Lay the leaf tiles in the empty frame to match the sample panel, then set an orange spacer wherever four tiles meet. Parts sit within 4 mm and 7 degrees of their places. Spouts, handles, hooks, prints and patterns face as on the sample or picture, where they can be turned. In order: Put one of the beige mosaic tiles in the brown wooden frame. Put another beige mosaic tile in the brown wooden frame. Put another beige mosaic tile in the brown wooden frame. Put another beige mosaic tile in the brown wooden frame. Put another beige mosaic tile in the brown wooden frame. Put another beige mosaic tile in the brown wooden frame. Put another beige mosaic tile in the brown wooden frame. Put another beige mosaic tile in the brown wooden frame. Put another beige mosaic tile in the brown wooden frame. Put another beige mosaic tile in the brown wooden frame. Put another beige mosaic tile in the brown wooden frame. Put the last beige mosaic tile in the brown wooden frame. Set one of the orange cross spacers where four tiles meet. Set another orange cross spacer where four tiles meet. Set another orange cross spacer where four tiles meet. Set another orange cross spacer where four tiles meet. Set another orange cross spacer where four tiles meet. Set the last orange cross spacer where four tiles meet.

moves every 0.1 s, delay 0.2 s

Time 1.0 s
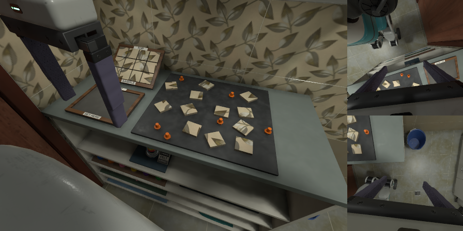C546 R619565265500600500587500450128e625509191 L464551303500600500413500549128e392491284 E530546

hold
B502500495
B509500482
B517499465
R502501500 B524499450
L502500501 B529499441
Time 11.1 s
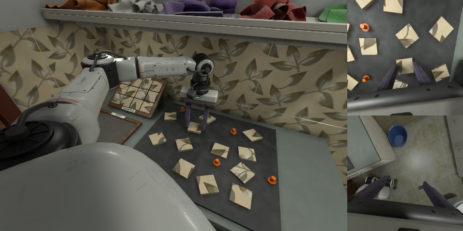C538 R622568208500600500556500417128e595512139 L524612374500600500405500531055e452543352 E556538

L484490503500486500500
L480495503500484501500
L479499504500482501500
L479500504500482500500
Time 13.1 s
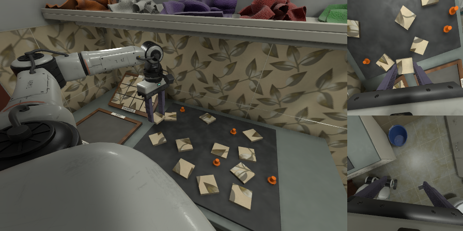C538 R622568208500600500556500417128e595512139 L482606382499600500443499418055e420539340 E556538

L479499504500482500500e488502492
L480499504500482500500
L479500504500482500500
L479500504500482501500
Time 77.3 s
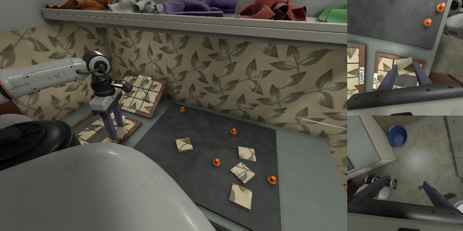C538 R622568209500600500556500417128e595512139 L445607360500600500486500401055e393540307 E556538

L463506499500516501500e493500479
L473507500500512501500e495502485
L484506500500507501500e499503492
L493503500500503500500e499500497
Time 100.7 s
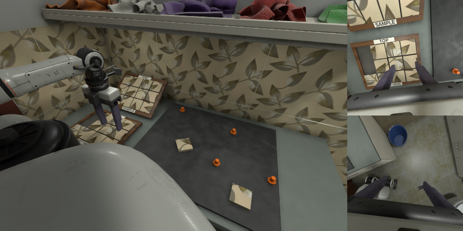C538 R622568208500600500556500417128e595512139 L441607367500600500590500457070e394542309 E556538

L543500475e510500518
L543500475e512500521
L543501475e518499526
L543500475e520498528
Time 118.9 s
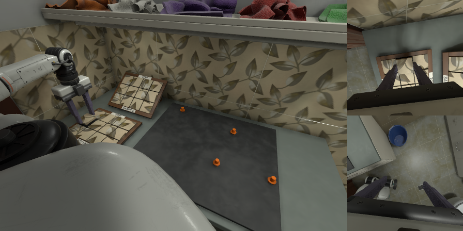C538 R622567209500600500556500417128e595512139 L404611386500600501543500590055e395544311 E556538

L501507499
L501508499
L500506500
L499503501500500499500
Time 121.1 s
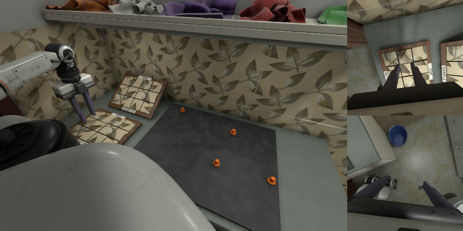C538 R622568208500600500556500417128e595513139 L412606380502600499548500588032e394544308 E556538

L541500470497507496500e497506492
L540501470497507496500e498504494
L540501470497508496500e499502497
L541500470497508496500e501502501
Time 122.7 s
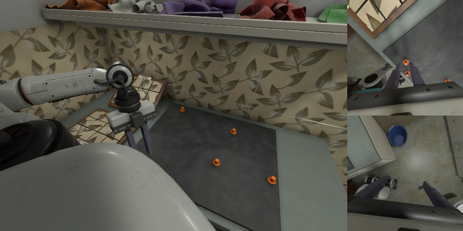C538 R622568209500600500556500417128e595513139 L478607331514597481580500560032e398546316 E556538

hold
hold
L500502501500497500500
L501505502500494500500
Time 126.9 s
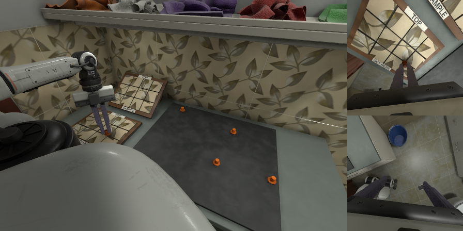C538 R622567209500600500556500417128e595512140 L435610362509597477592500538012e395540310 E556538

L501502498
L500502499
hold
L500502500
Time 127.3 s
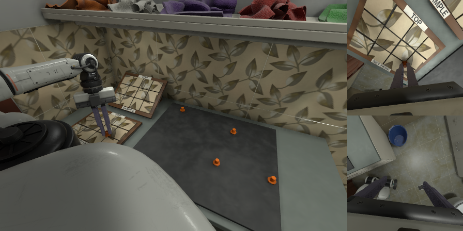C538 R622567209500600500556500417128e595512140 L435611362509597477593500537012e395540310 E556538

L500503500
L500504500
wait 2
L500503500
L500501500
hold
L501501500
L501501501
hold
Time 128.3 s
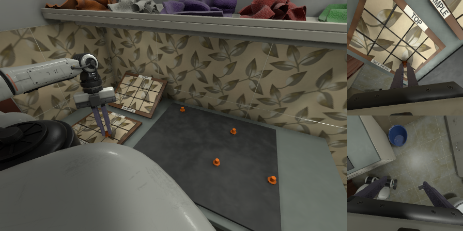C538 R622567208500600500556500417128e595513140 L435611362509597477593500537012e395540311 E556538

L500501502
L499501502
L498501500
L498501499
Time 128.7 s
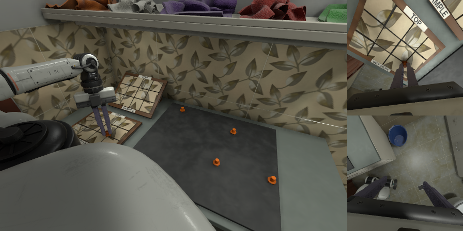C538 R622567209500600500556500417128e595512140 L435611362509597477593500537012e395540311 E556538

hold
L499501498
L500501498
L501501498
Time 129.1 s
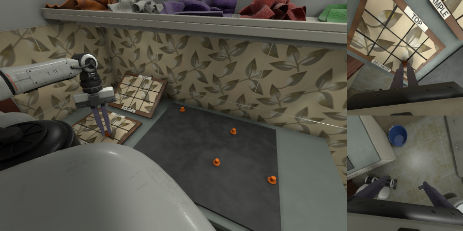C538 R622567209500600500556500417128e595512140 L435611362509597478593500537012e395540310 E556538

L502500500
hold
L501500501
L500500501
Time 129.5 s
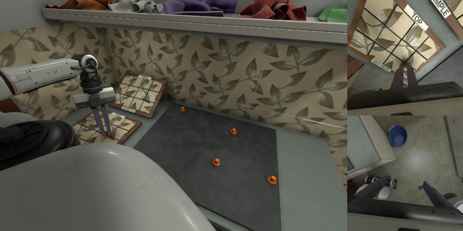C538 R622567209500600500556500417128e595512140 L435611361508597477593501537012e395540310 E556538

hold
L500501500
L500502500
L500503500
hold
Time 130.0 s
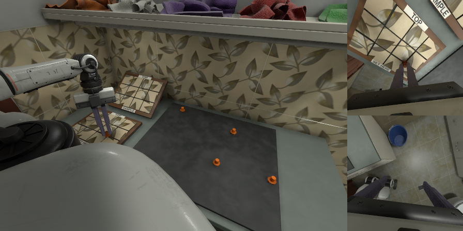C538 R622567209500600500556500417128e595512140 L435611362509597477593500537012e395540311 E556538

hold
hold
L500502500
L500503500500500500520
hold
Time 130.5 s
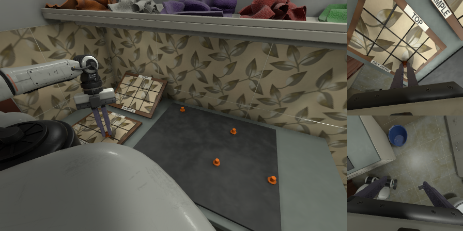C538 R622567208500600500556500417128e595512140 L435612362509597477593500537012e395540310 E556538

L500500500
hold
hold
hold
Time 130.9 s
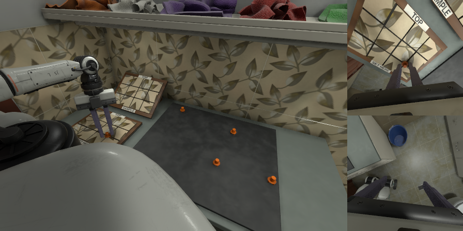C538 R622567208500600500556500417128e595512140 L435613362509597477593500537032e395540311 E556538

hold
L500492500
L501484500e499501499
L505482496500501500500e499502499
L510484491500503500500
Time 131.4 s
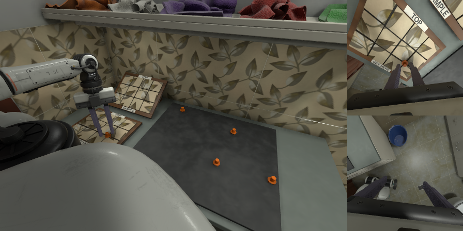C538 R622567208500600500556500417128e595512139 L435610362509597477593500537032e395539310 E556538

L519489483499507500500
L528495475499510500500
L534498471500512500500e501502503
L535499470500513500500e503503506
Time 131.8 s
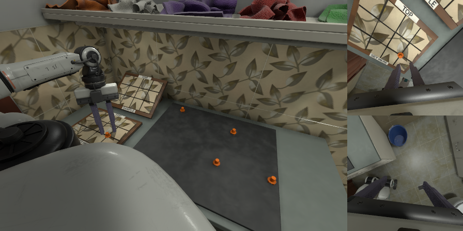C538 R622568209500600500556500417128e595513140 L442604356507597477595500530032e394540310 E556538

L536500469499513499500e505501510
L536500469499512499500e508500514
L536500469499512499500e510501518
L536500469500513499500e514501522
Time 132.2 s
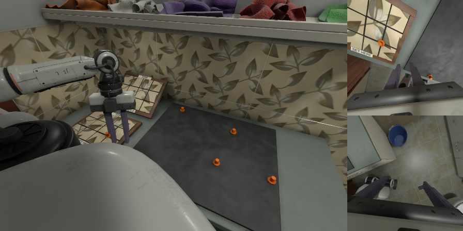C538 R622567209500600500556500417128e595513140 L458604343502597476599501511032e396540313 E556538

L536501469500513500500e518500526
L536502470499512500500e523499530
L534505471499512499500e526500530
L531507474499511499500
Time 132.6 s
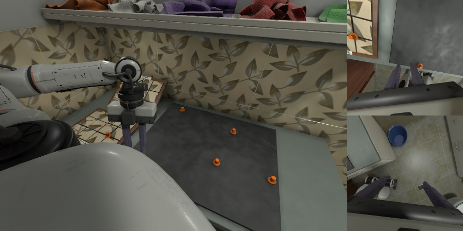C538 R622567209500600500556500417128e595513140 L474604329497597476600501491032e402540322 E556538

L522508481499508499500
L513507489500505499500
L506504495
hold
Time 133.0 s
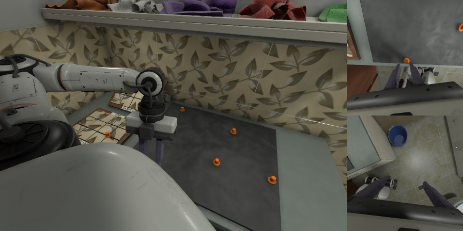C538 R622567208500600500556500417128e595512139 L485607319494597476597500476032e414540335 E556538

L500500500
hold
L500501500
L501503501500497500500
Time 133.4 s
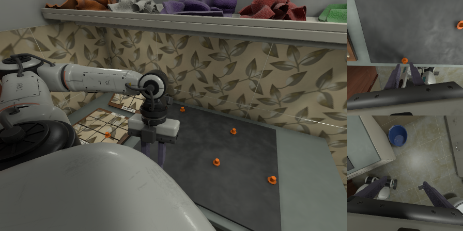C538 R622567209500600500556500417128e595512140 L486608318494597477597500475032e415540336 E556538

L501505502500494500500
L500507502
L500508501
L500507500
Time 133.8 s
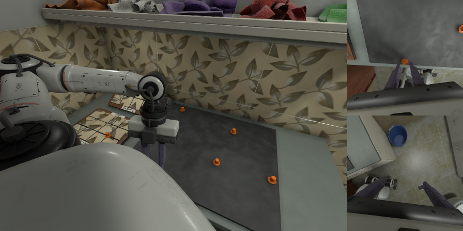C538 R622567209500600500556500417128e595512140 L487610319495597476598500480032e415540336 E556538

L500506500
L500504500
L500502500500500500476
L500501500
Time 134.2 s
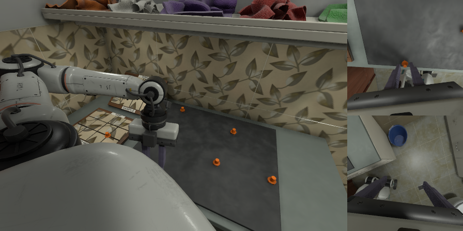C538 R622567208500600500556500417128e595512140 L487613319495597476598500480032e415540336 E556538

L500501500
hold
hold
hold
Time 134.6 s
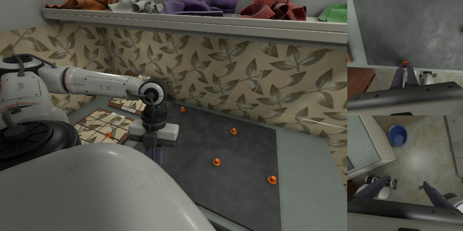C538 R622567208500600500556500417128e595512140 L487613319495597476598500480012e415540336 E556538

hold
L500493500
L499485500
L496482504
L491483511500501500500
L482484523499503500500
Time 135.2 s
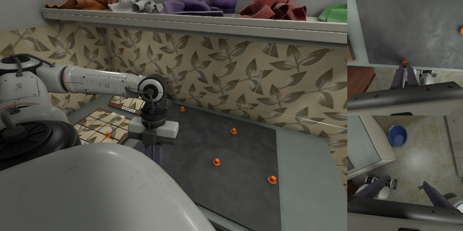C538 R622567208500600500556500417128e595512139 L486610319496597476598500480012e414540335 E556538

L475484532499504501500e485501486
L471490537500504501500e485502486
L469497539501505501500e487502487
L467500540501505500500e490500489
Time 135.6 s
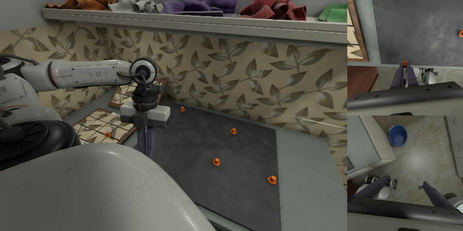C538 R622567208500600500556500417128e595512140 L479602328495597476597499477012e409539330 E556538

L467501541501505500500e493500492
L467501541501505501500e495499495
L468501540501505501500e499500499
L468502540501505501500
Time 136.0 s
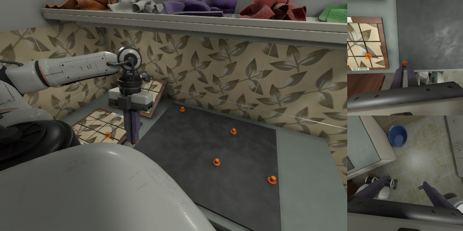C538 R622567209500600500556500417128e595512140 L465601346494597476595499470012e404540325 E556538

L468504540501505501500
L470508539501505501500e505492505
L473513536501505500500e506493507
L480515527501504500500e505499506
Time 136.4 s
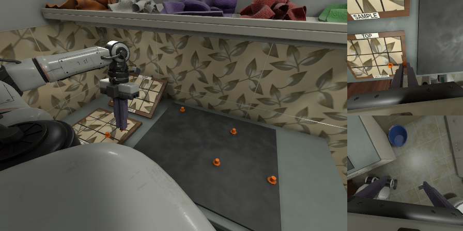C538 R622567208500600500556500417128e595513139 L450602363492597476593499463012e404539325 E556538

L488515516
L496509508501501501500
L499503502
hold
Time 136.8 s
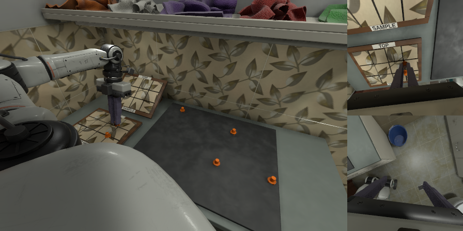C538 R622567208500600500556500417128e595513139 L441608375491597477591499458012e406538327 E556538

hold
L501503502
L501505503
L500504501500501500500
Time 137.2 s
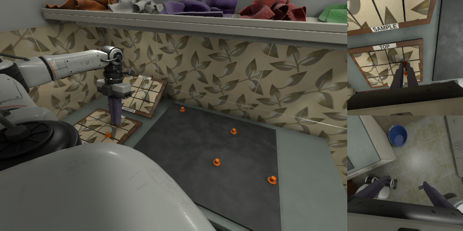C538 R622568208500600500556500417128e595513140 L441609375490597478591500458012e407538328 E556538

L499503499
L499502498
L500502499
L500502500
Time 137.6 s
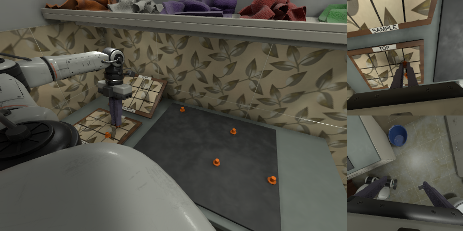C538 R622568208500600500556500417128e595513139 L441611376490597478590500457012e407538328 E556538

hold
L500502500
L500503500
hold
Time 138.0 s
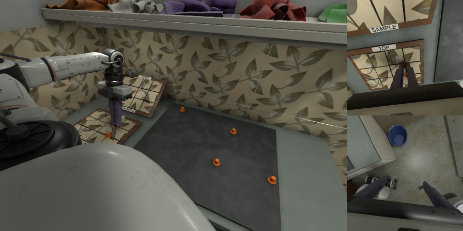C538 R622568208500600500556500417128e595513139 L441611376490597478590500457012e407538328 E556538

hold
hold
L500501500
L500503500500500500520
L500502500
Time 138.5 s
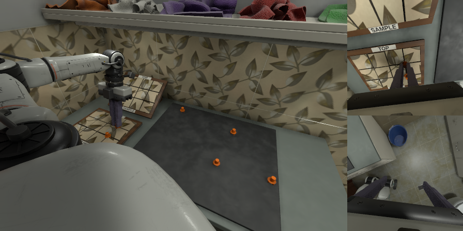C538 R622568209500600500556500417128e595513140 L441612376490597478590500457012e407538328 E556538

L500500500
hold
hold
hold
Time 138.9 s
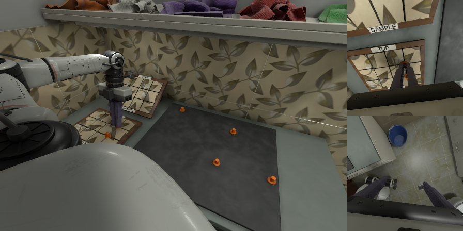C538 R622568209500600500556500417128e595513139 L441613376490597478590500457017e407538328 E556538

hold
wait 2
L500492500
L501484500
L506482497500499500500
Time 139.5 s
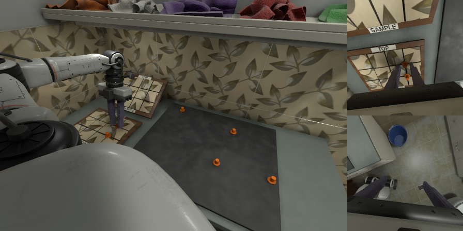C538 R622568208500600500556500417128e595513139 L441612376490597478590500457032e407538328 E556538

L513484494500497500500
L526489488500496500500
L538495482500494500500
L544498480500493500500
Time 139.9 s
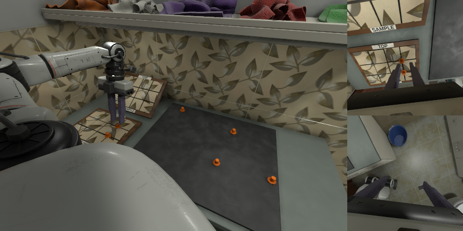C538 R622568208500600500556500417128e595513139 L445605374490597478592500460032e407538328 E556538

L546500479500493500500
L546500478500492500500
L547500478499492499500
L547500478499492499500
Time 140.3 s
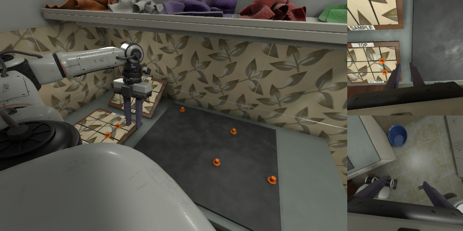C538 R622568208500600500556500417128e595513140 L465604365492597478595501470032e411538332 E556538

L547500478500492499500
L547500478500493500500
L547500478500493500500
L547500479500492499500
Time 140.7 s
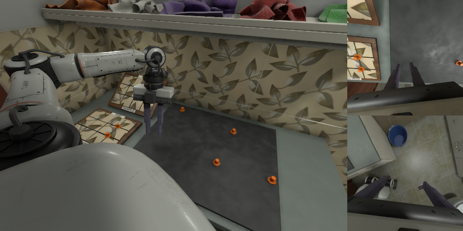C538 R622568209500600500556500417128e595513140 L486604355495597477598500481032e419539339 E556538

L547500479500492499500
Re500500500 L547500478499492499500e534500515
L546500478499492500500
L547500479500492500500
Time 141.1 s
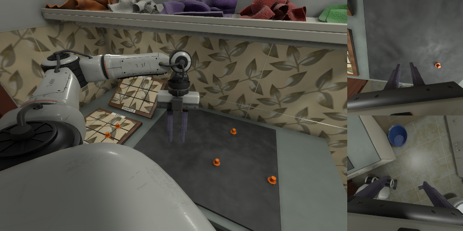C538 R622568208500600500556500417128e595513140 L507604345498597476600500493032e432541347 E556538

L546502479500493499500
L544505480500493499500
L540507481500493499500
L529508486500495499500
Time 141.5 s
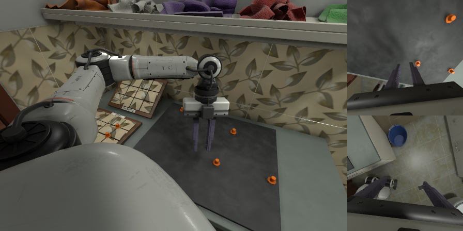C538 R622568208500600500556500417128e595512140 L528605336501597476600500504032e450541352 E556538

L518508492
L508505497500499500500
hold
hold
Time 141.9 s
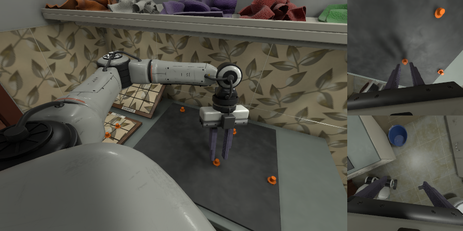C538 R622568209500600500556500417128e595512140 L539608330502597476599500510032e462543353 E556538

hold
hold
L499502499500504499500
L499505499500507499500
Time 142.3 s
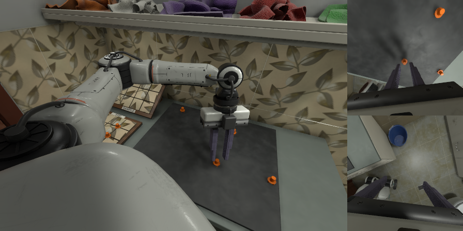C538 R622568209500600500556500417128e595513139 L539608331502597476599500511032e463543353 E556538

L499507500
L500508500
L500508500
L500507500
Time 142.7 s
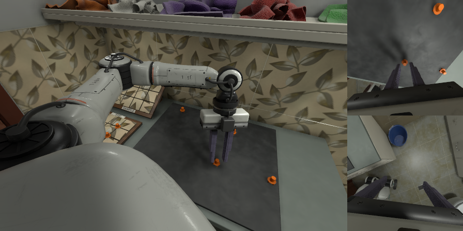C538 R622568208500600500556500417128e595513139 L539611330502597476600499505032e463544353 E556538

L500504500
L500502500500500500476
L500501500
L500501500
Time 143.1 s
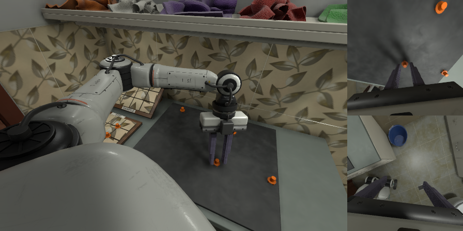C538 R622568208500600500556500417128e595513139 L539613330502597476600500505032e463545353 E556538

hold
hold
hold
hold
hold
